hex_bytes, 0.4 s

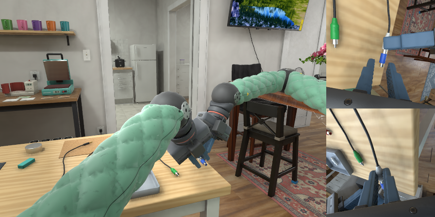R 109 292 576, -44 78 -45, 79 57 22, 10. L 102 281 527, 44 79 44, 78 -57 25, 22. Camera 1186, 0 25 97, 100 1 0

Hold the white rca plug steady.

81181C84D5938068CAFF37716C942C800800800CD4
